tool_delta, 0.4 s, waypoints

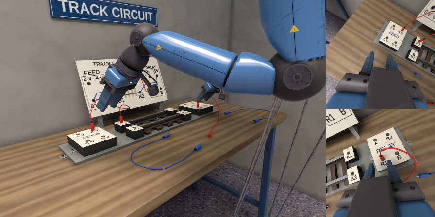R 208 234 1070, -39 71 59, 86 6 51, 38. L -168 133 573, -57 76 30, 46 0 89, 38. Base. Camera 342, -1 26 97, 100 4 0

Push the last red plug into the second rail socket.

R470454419507455547500 L500500500 B500500500
